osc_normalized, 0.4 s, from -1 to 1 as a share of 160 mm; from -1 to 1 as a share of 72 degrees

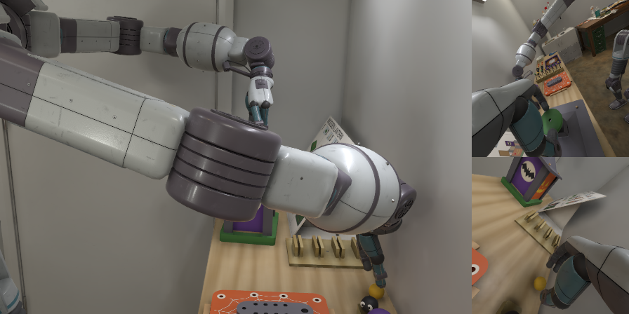R 821 -89 887, 23 -5 -97, 21 98 0, 51, tips 21 23 153, 33 94 155, 9 94 155. L 621 299 1105, -4 -4 -100, 3 100 -4, 30, tips 24 -24 137, 24 -93 139, 9 -56 79. Base. Camera 335 -972 1414, 17 95 -27, 98 -17 2

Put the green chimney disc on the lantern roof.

[0.000, 0.000, 0.000, 0.000, 0.000, 0.000, 0.15, 0.000, 0.000, 0.000, 0.000, 0.000, 0.000, 0.000, 0.000, 0.000, 0.000, -0.003, -0.011, 0.000, -0.001, -0.004, 0.76, 0.000, 0.000, 0.000, 0.000, 0.000, 0.000, 0.000, 0.000, 0.000, 0.000, 0.000, 0.000]
